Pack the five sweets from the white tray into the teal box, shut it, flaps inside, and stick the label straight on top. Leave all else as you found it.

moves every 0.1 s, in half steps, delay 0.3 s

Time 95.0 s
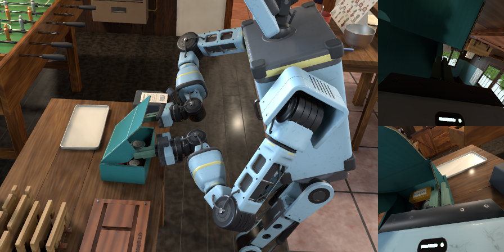C536 R464720562403522507510511599004e511677627 L467722512401511488513512402004e546717445

hold
R500506502500500500510
hold
hold
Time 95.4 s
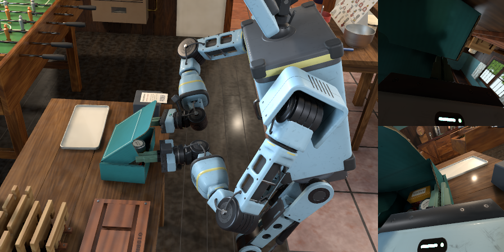C536 R464722562402517508509511599004e512679626 L467723512401505489511511401004e547717444

hold
hold
hold
R498500500
hold
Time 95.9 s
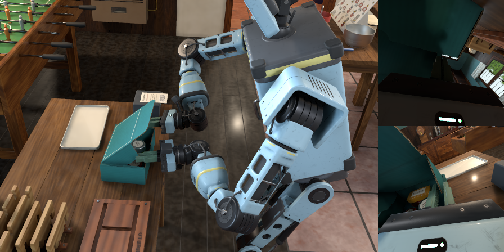C536 R464723562402517507509511599014e512679626 L467723512401505489512511401003e547717444

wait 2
R528494505
R556486507500498496500
R566470493504490480500e513500530
R557454471509484464500e500478522
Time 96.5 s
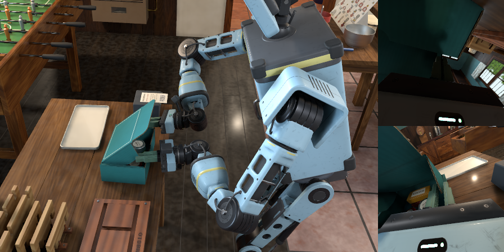C536 R464723562402517508509511599014e512679626 L467723512401505489512511401003e547717444

R545444449513482456500e480460494
R533438433515482456500e463448465
R530438427517480456500e459438449
R529434429517480456500e463434447
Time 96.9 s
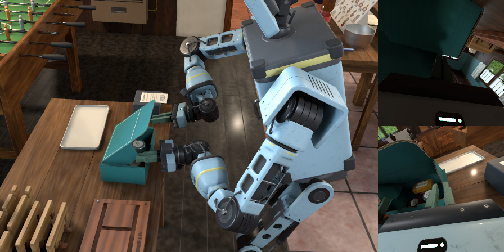C536 R478715559406534501503506600014e512675630 L467723512401505489512511401003e547716445

R521428436517476456500
R507428440515470456500
R477438444511466458500
R449454447509464458500
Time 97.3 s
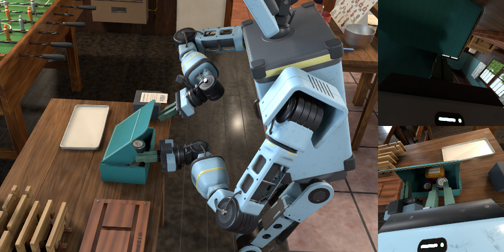C536 R484703545420560495491496600014e506665622 L467723512401505489512511401003e547717445

R433482449507462460500
R435508455505462464500e495506476
R467530471503472474500e498522480
R502542484500488486500e500524490
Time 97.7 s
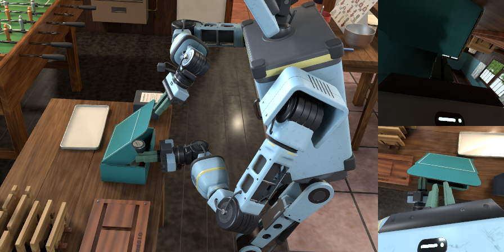C536 R479690533445583486466494594014e503654617 L467723512401505489512511401003e547717445

R522544494500502498500
R526542497498510502500
R524544499498512504500
R518550500500514504500
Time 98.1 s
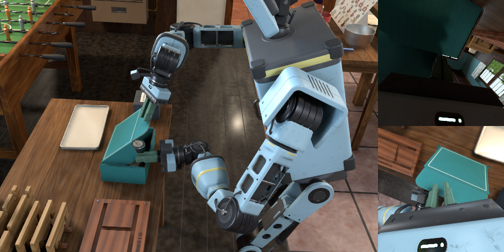C536 R472694526466592479447500585013e502656613 L468723512401505489512511401003e547717445

R512552500500514504500
R504552500498514504500
R494552502498516502500
R490548502498516502500
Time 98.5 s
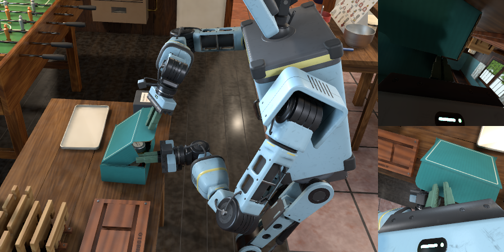C536 R476703526462590481454500589013e503661613 L468724512401506489512511401003e547717444

R494532502
R502516502
R510496502502496496500
R514482502502490494500
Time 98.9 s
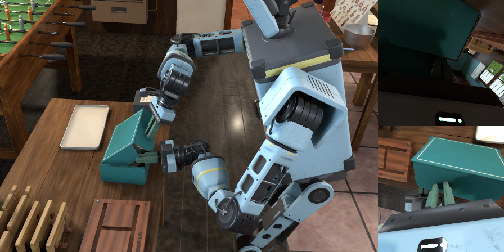C536 R474711525457589483464500593014e504667612 L468724512401506489512511401003e547717444

R510486502502492496500
hold
hold
hold
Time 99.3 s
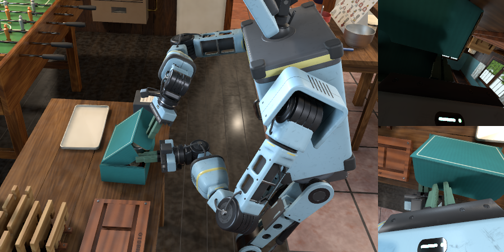C536 R476710525458589483462500592014e503666612 L467723512401506489512512401003e547717444

L500502500500500500511
hold
hold
L500500500
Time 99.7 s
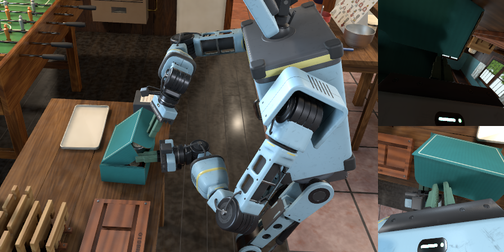C536 R476709525459590483460500592013e503666612 L467723512401505489512512401003e547717444

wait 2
L532498497500500500540
L560498491498502496540
R500500500 L556502485496514480540
L534502479491528462540e506464424
